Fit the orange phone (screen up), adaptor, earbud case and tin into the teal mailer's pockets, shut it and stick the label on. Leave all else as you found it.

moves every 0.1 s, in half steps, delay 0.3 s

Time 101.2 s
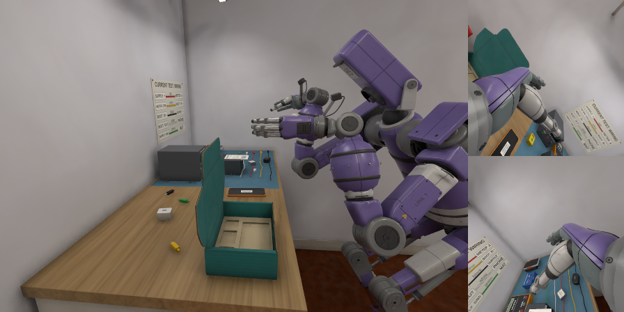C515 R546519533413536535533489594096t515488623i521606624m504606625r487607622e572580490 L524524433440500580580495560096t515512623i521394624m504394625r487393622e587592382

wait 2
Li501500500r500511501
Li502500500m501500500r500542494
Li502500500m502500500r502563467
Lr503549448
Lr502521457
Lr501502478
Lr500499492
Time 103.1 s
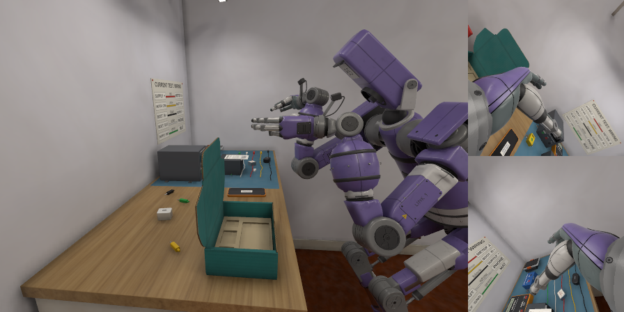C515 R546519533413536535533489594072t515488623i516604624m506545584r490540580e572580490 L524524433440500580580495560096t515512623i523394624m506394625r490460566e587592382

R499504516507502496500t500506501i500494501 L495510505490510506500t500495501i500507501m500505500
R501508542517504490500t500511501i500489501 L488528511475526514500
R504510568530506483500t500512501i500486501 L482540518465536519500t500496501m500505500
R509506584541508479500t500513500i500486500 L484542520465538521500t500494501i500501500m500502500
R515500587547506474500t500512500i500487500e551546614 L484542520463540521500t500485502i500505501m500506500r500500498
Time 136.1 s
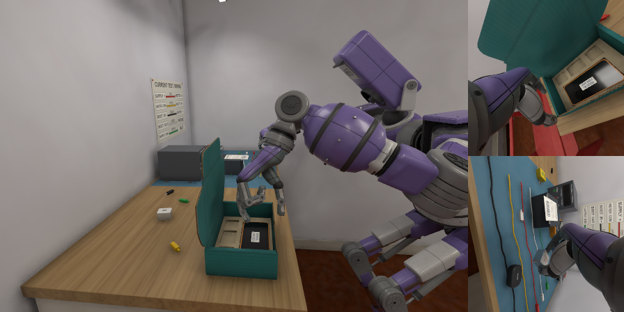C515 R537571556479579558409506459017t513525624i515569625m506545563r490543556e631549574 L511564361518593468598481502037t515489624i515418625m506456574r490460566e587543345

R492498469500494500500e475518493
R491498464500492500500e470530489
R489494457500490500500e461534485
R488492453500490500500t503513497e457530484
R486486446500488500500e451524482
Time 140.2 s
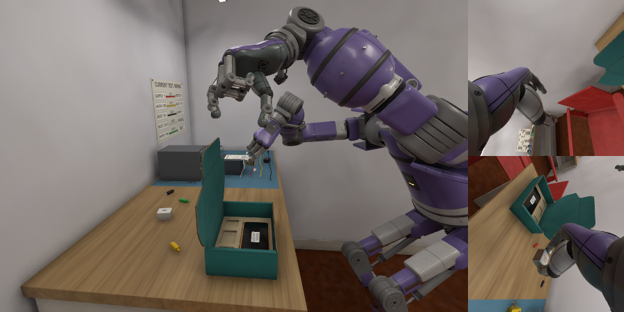C515 R511557439446578531465512407017t515525624i515569625m506545563r490543556e562549509 L499511338493577436596522516037t515489624i515418625m506456574r490460566e583521352

R477528404500482500500
R477528404500482500500e506480427
R477528406500482500500t500513497e508460429
R478524417500484500500e511456430
R487514451e510472459
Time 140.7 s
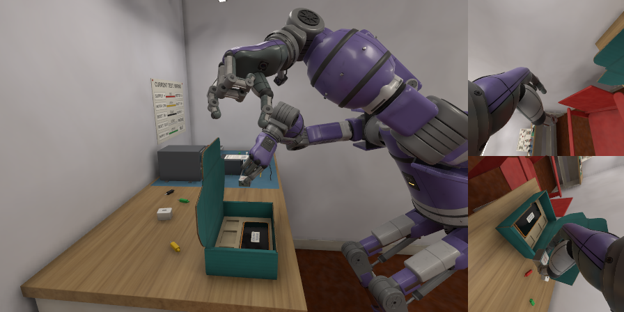C515 R505565412443579523480514403017t515525624i515569625m506545563r490543556e561549488 L499511338493576436596523516037t515489624i515418625m506456574r490460566e584521352

R494504484
hold
R499500502498498501500
hold
hold
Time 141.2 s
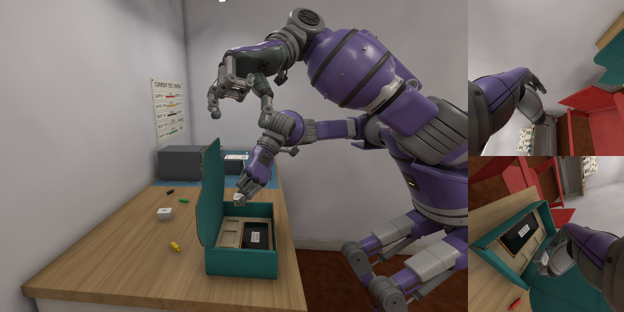C515 R501570395441579518490515402017t514525624i515569625m506545563r490543556e564540474 L499511337493576436596523516037t515489624i515418625m506456574r490460566e584521352

R486518504498502501500e499502504
R474538509497504503500e496504505
R471546513e498506508
R478546510499502504500e498506508
R488542507e498504508
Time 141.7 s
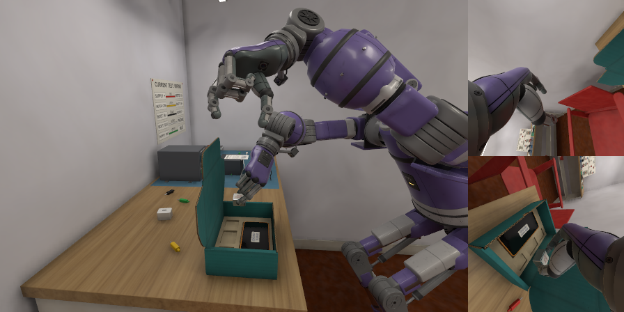C515 R500571395440578516490513401017t514525624i515569625m506545563r490543556e563541475 L499511338493576436596523516037t515489624i515418625m506456574r490460566e584521352

R495540503e498502506
R499530502e499504504
R499520502
R502512501
hold
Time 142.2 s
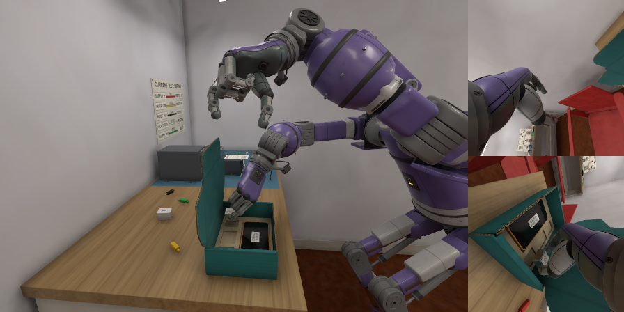C515 R495583398439577517488512401017t514525624i515569625m506545563r490543556e563542477 L499511338493576436596523516037t515489624i515418625m506456574r490460566e584521352

R500500500
hold
hold
R500504500498498499500t502513497
R500508500498496499500
R500510500
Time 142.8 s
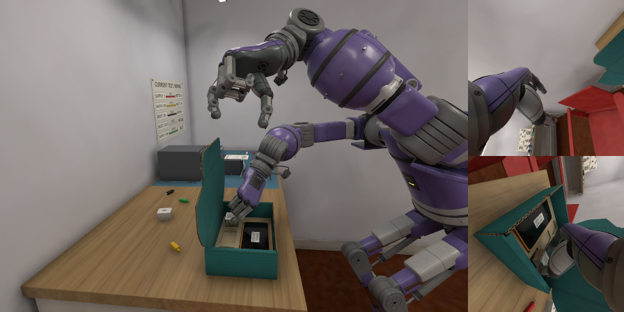C515 R495586398439577517488512401017t514525624i515569625m506545563r490543556e563543477 L499511338493576436596523516037t515489624i515418625m506456574r490460566e584521352

R500508500t501510498i501491498
Rt500503499i500497499
Rt500499500i500501500
Rt500499500i500501500
Rt500498500i500502500
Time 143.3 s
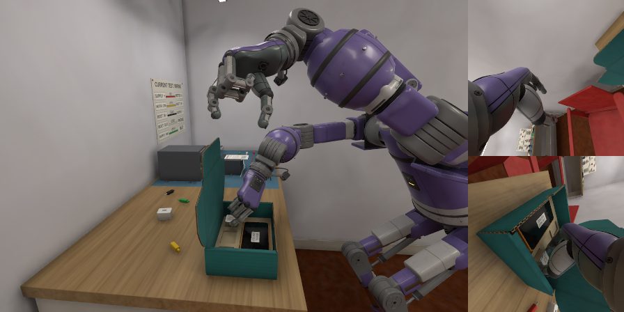C515 R495587398439577515490511401017t514525624i515569625m506545563r490543556e563545478 L499511338493576436596523516037t515489624i515418625m506456574r490460566e584521352

hold
hold
Rt500498500m500499504r500499504
Ri500501500m500498507r500498506
R500490500t501499500m500499507r500498506
R501480498t501499500m500500505r500499504
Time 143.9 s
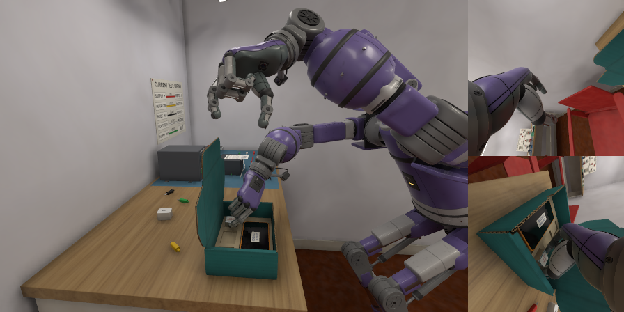C515 R495587398439577515490511401021t514522624i515572625m506545563r490543556e563545478 L499511338493576436596523516037t515489624i515418625m506456574r490460566e584521352

R503470497
R505462495m500500502r500500502
R513448491m500500502r500500502
R522440488m500500502r500500502
R524440488
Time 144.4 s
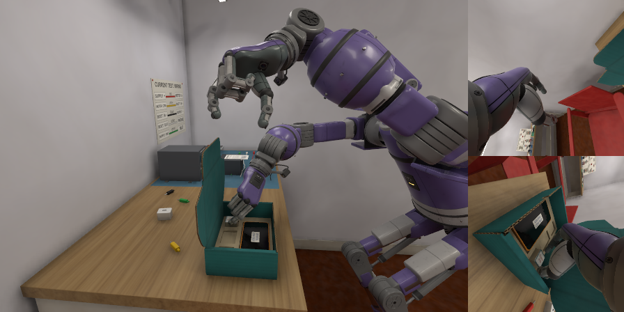C515 R495584397438577515490511401022t515521624i515573625m507543571r490540563e563543477 L499511338493576436596523516037t515489624i515418625m506456574r490460566e584521352

R522448490r500500501e502464499
R514470494
hold
hold
hold
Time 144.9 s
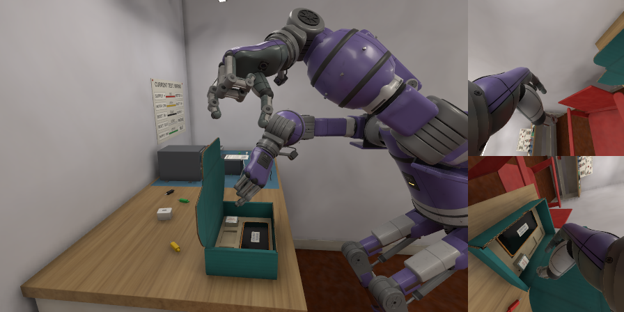C515 R500570395438577515490511401022t515521624i515573625m507543574r490540566e563535477 L499511338493576436596523516037t515489624i515418625m506456574r490460566e584521352

R486522506502502499500t500498500i500502500
R471542513505502497500
R467552514
R476548510502502499500
R486544506
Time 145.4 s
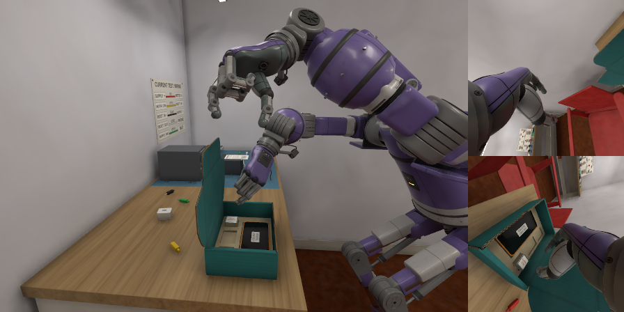C515 R499571396439578517489512401024t515520624i515574625m507543574r490540566e563535477 L499511338493576436596523516037t515489624i515418625m506456574r490460566e584521352

R495538505
R499534504
R499528502t500502500i500498500
R501524502t500505500i500493500
R501518502i500491500
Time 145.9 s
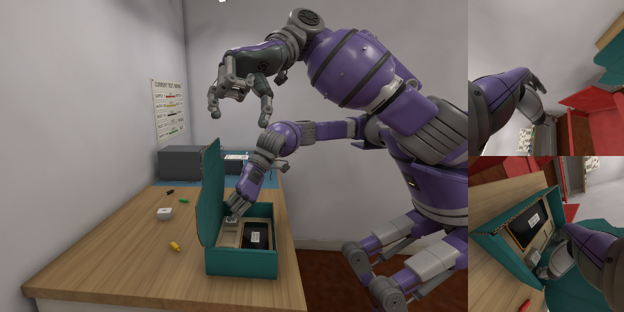C515 R494583398440578518488514402025t515519624i515575625m507543574r490540566e563541474 L499511338493576436596523516037t515489624i515418625m506456574r490460566e584521352

R499508502i500496500
Rt500503500i500496500
R500502500t501502500i501497500
Rt501505499i501494499m500500497r500500497
hold
Rt501506499i501494498m500500497r500500497
Rt501507499i501492498m500500497r500500497
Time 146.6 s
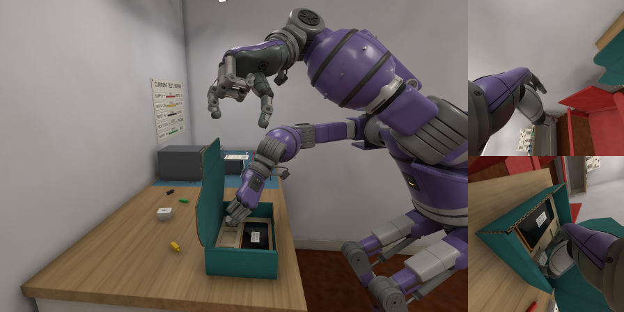C515 R494587398440578518488514402017t515523624i515568625m507543574r490540566e563544475 L499511338493576436596523516037t515489624i515418625m506456574r490460566e584521352

Rt501509499i501491498m500500497
R500498500t502511498i502489498m500500497r500500497
R500486500t502512497i502488497m500500497r500501497
R500472500m500500497
R500462500t501511498i501488497m500500497r500501498
R502460501m500501498r500501498
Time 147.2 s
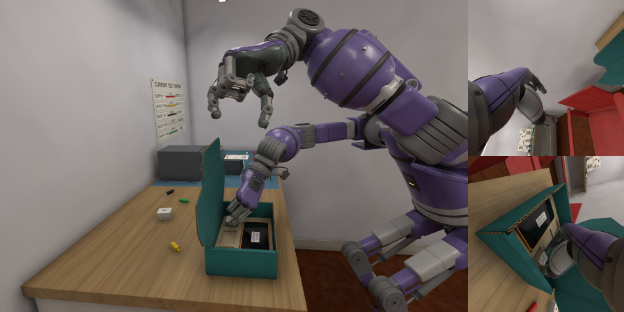C515 R494587398440578518488514402015t514525624i515567625m507543568r490540560e563544475 L499511338493576436596523516037t515489624i515418625m506456574r490460566e584521352

R510458494t500504499i500496499m500501498r500501498e500472500
R512464493t499490503i498512504m500500508r500499506e500472500
R508480494
hold
Rr500499504
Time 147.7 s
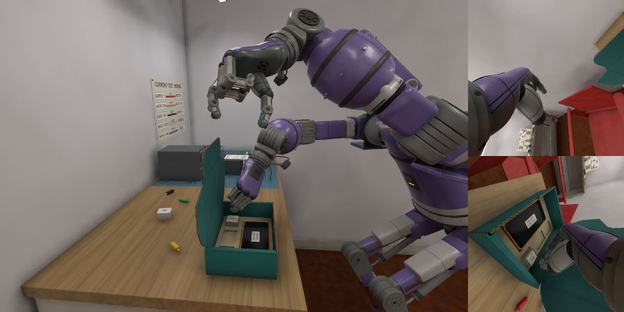C515 R495579398440578518488514402000t516538621i517553622m507544564r490542557e563539475 L499511338493576436596523516037t515489624i515418625m506456574r490460566e584521352

R500500500t500501500i500499499m499500502
R506482500t500495500i500505499m499500502
R514458502t500490500i500511500m500500502
R526442518498504499500t500489500i500511500m500500501e494462529
R535440537494508498500e490456556
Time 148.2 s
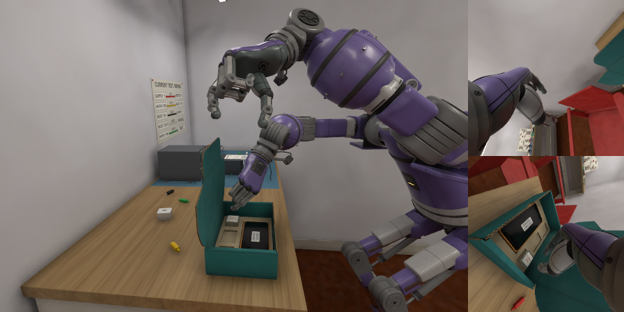C515 R496575397440578518488514402011t515529624i515565626m507543572r490540565e563537475 L499511338493576436596523516037t515489624i515418625m506456574r490460566e584521352

R542446558493510496500e492462581
R546458571491512495500
R548464578491514495500
R548466578491514493500
R548464580491514493500
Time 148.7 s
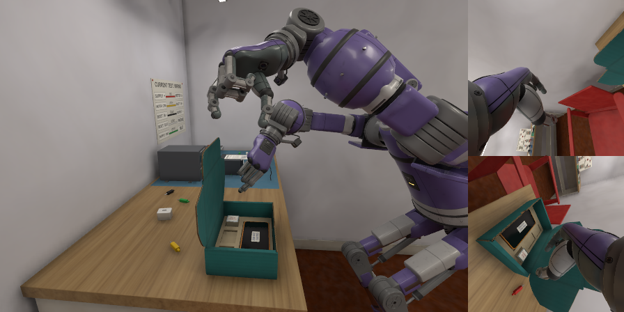C515 R504562404442579518484511402027t515518624i515576625m506543574r490540566e562529486 L499511338493576436596523516037t515489624i515418625m506456574r490460566e584521352

R546466580491514493500e516480583
R545468575491514493500
R541470568491514495500
R527480545
R513492520499504498500
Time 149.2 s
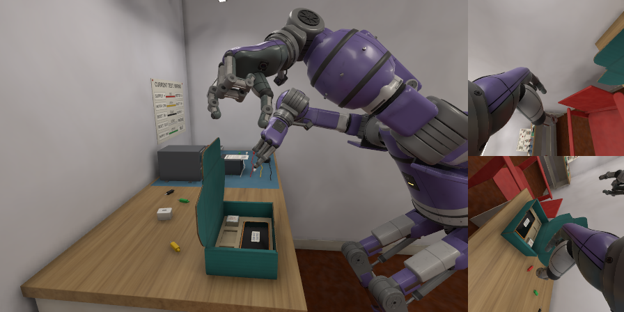C515 R517553425447583518472503404028t515517624i515576625m506543574r490540566e563524511 L499511338493576436596523516037t515489624i515418625m506456574r490460566e583521352

hold
R498500499
hold
B501499500
B502495499
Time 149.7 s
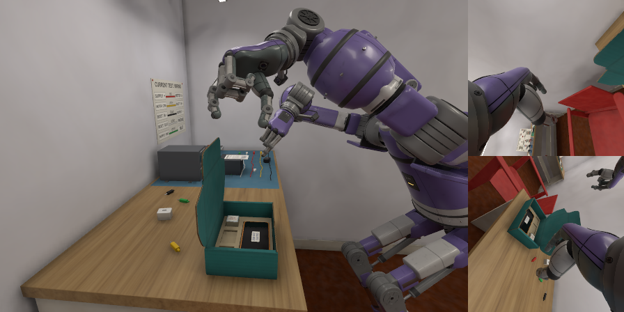C515 R523549435450585518466500406028t515517624i515576625m506543574r490540566e566523521 L499511338493576436596523516037t515489624i515418625m506456574r490460566e583521352

B504491497
B506487496
B508483495
B510479494
B512475493
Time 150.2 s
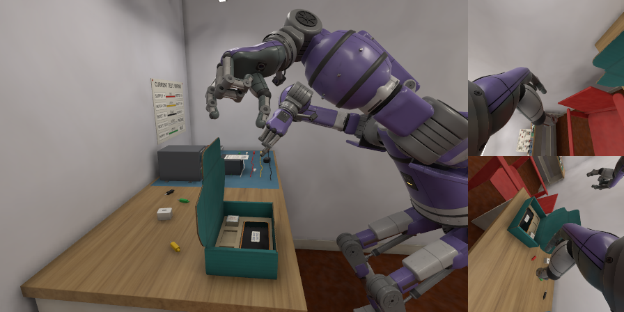C515 R522549437450585518466500406028t515517624i515576625m506543574r490540566e566523523 L498511340492576436596523516037t515489624i515418625m506456574r490460566e582521354

B513472493
B514469492
B515467491
B516465490
B517463489
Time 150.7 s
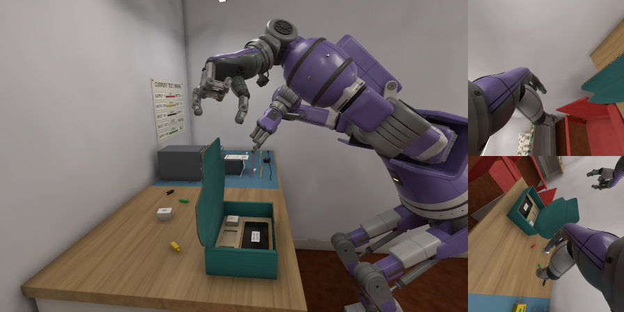C515 R515549452451585519464500407028t515517624i515576625m506543574r490540566e561523536 L489511355491576436597523513037t515489624i515418625m506456574r490460566e574521368

B517462489
B518461489
B518461490
B518462490
B517463489
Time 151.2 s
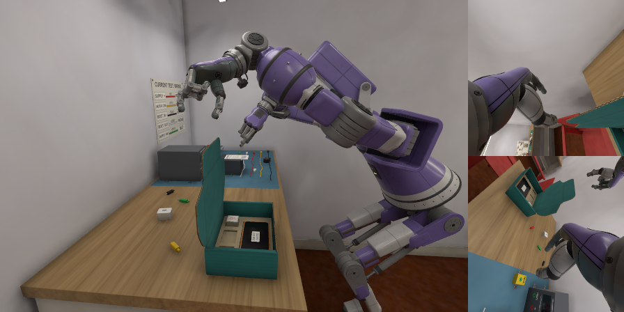C515 R506549476451585521460500408028t515517624i515576625m506543574r490540566e556523559 L477511381489576437597523510037t515489624i515418625m506456574r490460566e562521390

B516464489
B516465490
B515468491
B514469492
B512473493
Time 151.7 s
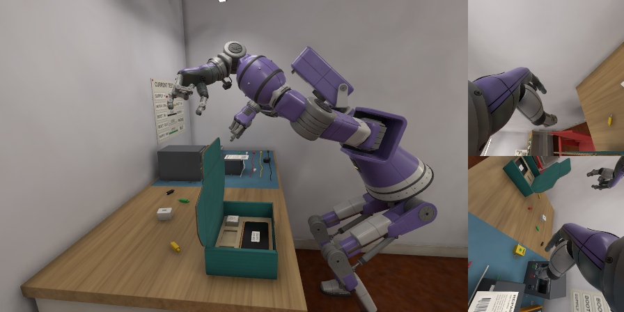C515 R498549503452585523456500410028t515517624i515576625m506543574r490540566e550523584 L464511409486576437597523506037t515489624i515418625m506456574r490460566e550521415

B511477494
B509480494
B508484495
B506488497
B504492498
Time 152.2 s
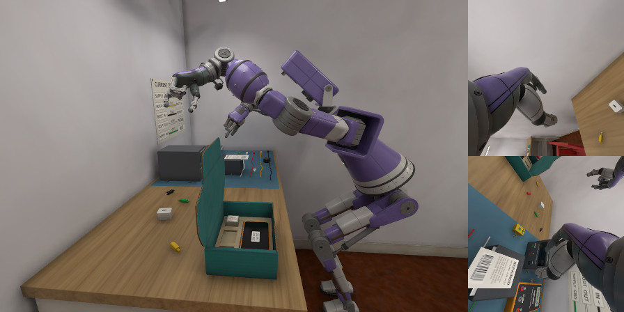C515 R492549523453585524454500411028t515517624i515576625m506543574r490540566e546523602 L455511430484576437597523503037t515489624i515418625m506456574r490460566e541521433

hold
hold
hold
hold
hold
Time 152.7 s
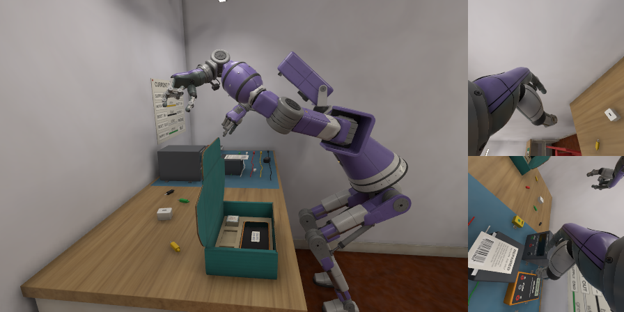C515 R490549531453585525453500412028t515517624i515576625m506543574r490540566e545523610 L452511439484576438597523502037t515489624i515418625m506456574r490460566e538521440

hold
hold
L492542491500500494500
L482586482499498487500
L478608475501498484500
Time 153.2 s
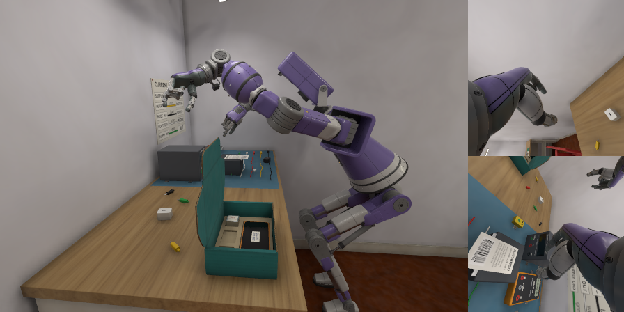C515 R490549531453585525453500412028t515517624i515576625m506543574r490540566e545523609 L452511438484576438597523502037t515489624i515418625m506456574r490460566e538521440

L477608477501498484500
L479608478498498485500
L479606478498498485500e496534499
L479608478500498485500
L479608478500498485500
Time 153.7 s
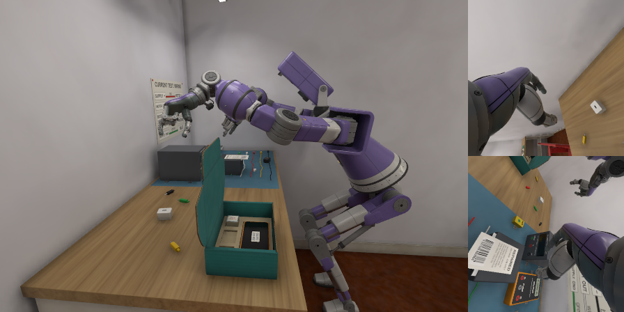C515 R490549531453585525453500412028t515517624i515576625m506543574r490540566e545523609 L448534433494578437599511503037t515489624i515418625m506456574r490460566e537530439

L479606478500498485500
L479604478499498483500
L479604478498498485500
L480596482499498487500
L489560488500498492500
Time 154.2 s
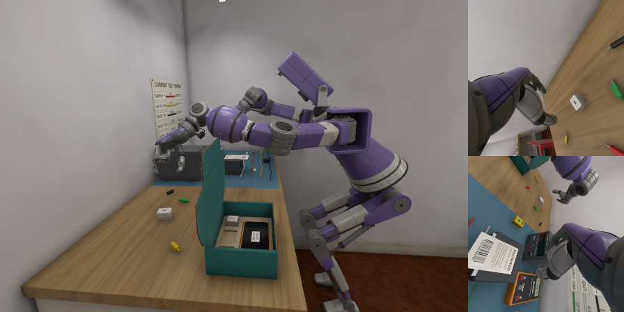C515 R490549531453585525453500412028t515517624i515576625m506543574r490540566e545523609 L443563427507577437600496506037t515489624i515418625m506456574r490460566e535539441

hold
hold
hold
L498520491500504500500
L499540483
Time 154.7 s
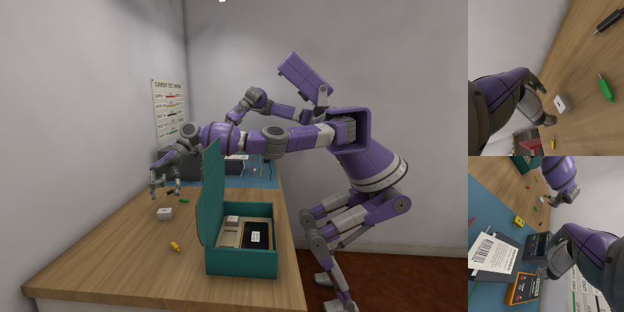C515 R490549531453585525453500412028t515517624i515576625m506543574r490540566e545523609 L440579424514576437599488507037t515489624i515418625m506456574r490460566e531544449

L499546481499502502500
L501540484499502502500t500496500i500503500
L501532488t500490500i500509500
L503524490t500488500i500512500
L502512494t500497500i500502500
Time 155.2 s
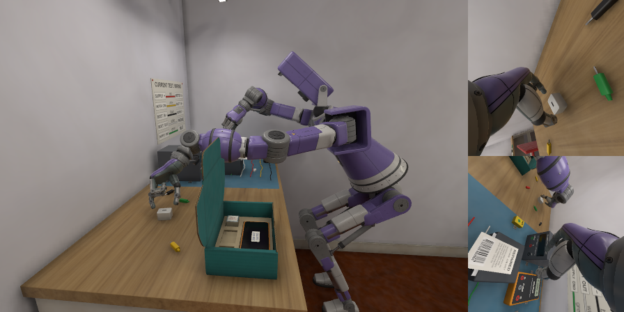C515 R490549531453585525453500412028t515517624i515576625m506543574r490540566e545523609 L440587420512576436599488505037t515489624i515418625m506456574r490460566e532548448

Lt500494499i500505499m500500498r500500498
L500502500t501489498i501511498m500500497r500500497
Lt501487498i501513498m500500497r500500497
Lt501486497i502514497m500500497r500500497
Lm500500497r500500497
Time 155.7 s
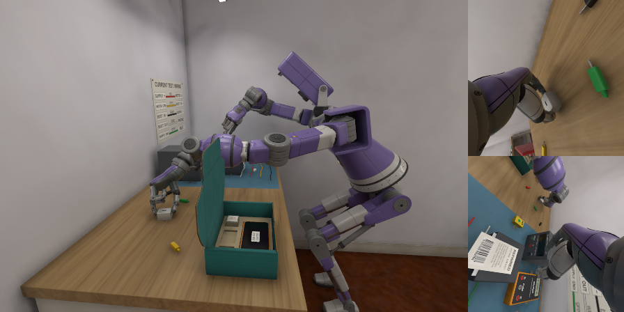C515 R490549531453585525453500412028t515517624i515576625m506543574r490540566e545523609 L440591419512576436599488505024t515480624i515426625m506456573r490460565e533550447

Lt501486497i502514497m500500497r500500497
Lm500500497r500500497
L500498500
L499480502m500500497r500499497
L500456506e499474496
L506436523500502500500m500500497
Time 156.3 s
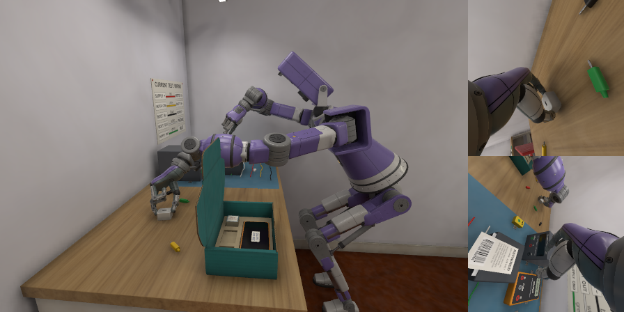C515 R490549531453585525453500412028t515517624i515576625m506543574r490540566e545523609 L440591419512576436599488505023t515479624i515427625m506456568r490460560e533550447

L515430542500506500500m500499498r500499499
L531446561499518498500
L547468569499528498500
L559480577499534498500
L564486581499536498500
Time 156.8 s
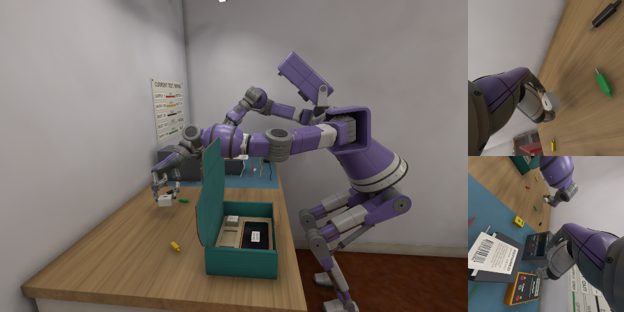C515 R490549531453585525453500412028t515517624i515576625m506543574r490540566e545523609 L441581422511576436599489503023t515479624i516427625m506456564r490459557e534545444

L565490579499538496500e536500454
L563492572499538496500
L562492559499538496500
L560496546499538496500
L554500528499538496500
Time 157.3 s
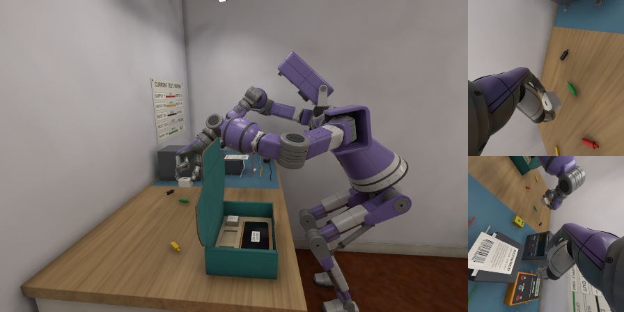C515 R490549531453585525453500412028t515517624i515576625m506543574r490540566e545523609 L456573444491574434595487472023t515479624i516427625m506455563r490458556e543547429

L551502517499540498500
L550502506499540498500
L548504501499538496500
L548504499499538498500
L549504497499540498500
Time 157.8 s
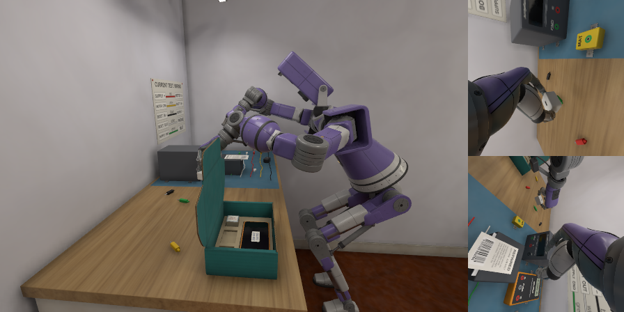C515 R490549531453585525453500412028t515517624i515576625m506543574r490540566e545523609 L470572455469573439579484441023t515479624i516427625m506455563r490458556e554547418

L549502497499540498500
L547504497499538498500
L546504499499538498500
L546504499499538496500
L545502496499538496500
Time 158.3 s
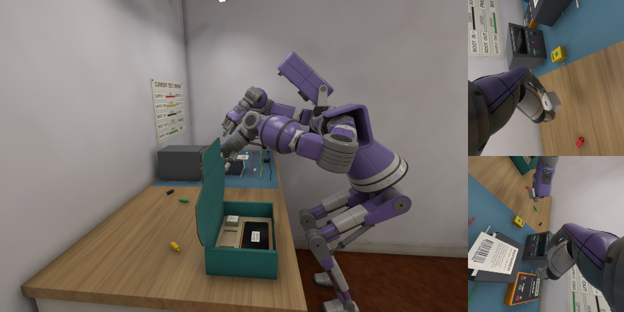C515 R490549531453585525453500412028t515517624i515576625m506543574r490540566e545523609 L483573455451573452553481417023t515479624i516427625m506455563r490458556e570545408

L543502496499536498500
L528502497498524499500
L511502499500510500500
hold
hold
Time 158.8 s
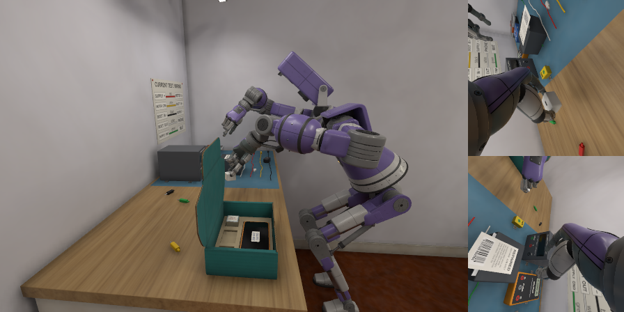C515 R490549531453585525453500412028t515517624i515576625m506543574r490540566e545523609 L493573456440574468524479405023t515479624i516427625m506455563r490458556e584540403

L500498500
R500492500e497508497 L500490500e498494501
R502478501e494514492 L500478500e499484502
R502462499e493510488 L500462500e499474502
R502450499e494500484 L502450501e499470504
